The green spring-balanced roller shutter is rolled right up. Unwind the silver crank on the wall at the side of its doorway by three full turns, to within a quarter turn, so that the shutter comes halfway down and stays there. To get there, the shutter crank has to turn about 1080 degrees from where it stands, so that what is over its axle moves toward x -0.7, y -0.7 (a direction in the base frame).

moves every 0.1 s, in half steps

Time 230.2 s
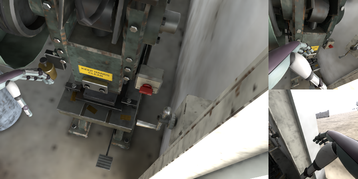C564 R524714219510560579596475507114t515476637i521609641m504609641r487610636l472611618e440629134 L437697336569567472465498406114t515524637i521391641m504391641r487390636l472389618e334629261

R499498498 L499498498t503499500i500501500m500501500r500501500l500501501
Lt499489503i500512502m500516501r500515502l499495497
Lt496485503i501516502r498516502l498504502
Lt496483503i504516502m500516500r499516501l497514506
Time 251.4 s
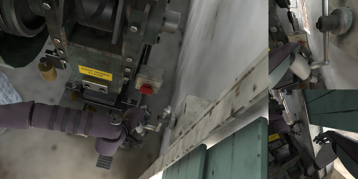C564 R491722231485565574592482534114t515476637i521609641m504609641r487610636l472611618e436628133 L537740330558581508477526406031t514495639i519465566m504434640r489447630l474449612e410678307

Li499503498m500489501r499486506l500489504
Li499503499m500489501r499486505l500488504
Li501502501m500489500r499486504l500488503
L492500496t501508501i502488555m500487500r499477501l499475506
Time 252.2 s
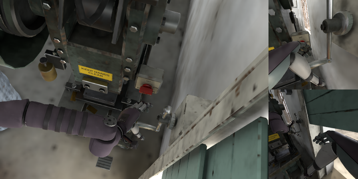C564 R491723231485565574592482534114t515476637i521609641m504609641r487610636l472611618e436628133 L531737329558581508477526406112t515515640i518375634m504401641r488402636l472398621e406675308

L405448475i502519505e421434507
R496496498 L393450471i502524507r500499500
L388454472i501513503
L390460471
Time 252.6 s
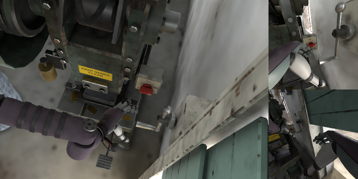C564 R491722231485565574592482534114t515476637i521609641m504609641r487610636l472611618e436628133 L514729324559581508478526406100t515516639i521400641m504401641r488400636l472398621e392663309

L396464472
L408470475e425444478
L423478479
L445484485
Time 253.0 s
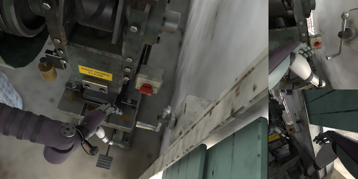C564 R491722231485565574592482534114t515476637i521609641m504609641r487610636l472611618e436628133 L500725320558581509478526406100t515516639i521400641m504401641r488400636l472398621e379653305

hold
hold
hold
hold
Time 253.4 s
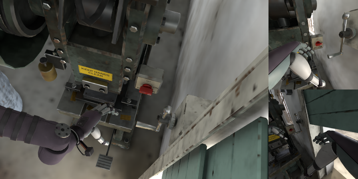C564 R491722231485565574592482534114t515476637i521609641m504609641r487610636l472611618e436628133 L497724320558581508477526406100t515516639i521400641m504401641r488400636l472398621e376650303

L497498500
hold
hold
hold
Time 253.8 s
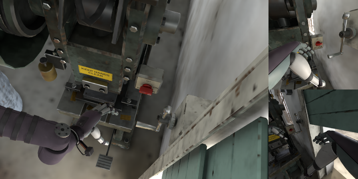C564 R491722231485565574592482534114t515476637i521609641m504609641r487610636l472611618e436628133 L497724320558581508477526406100t515516639i521400641m504401641r488400636l472398621e376650303

hold
hold
hold
hold
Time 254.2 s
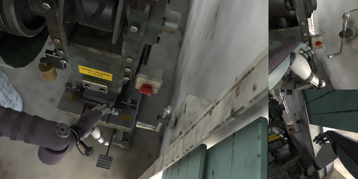C564 R491722231485565574592482534114t515476637i521609641m504609641r487610636l472611618e436628133 L497724320558581508477526406100t515516639i521400641m504401641r488400636l472398621e376650303

done
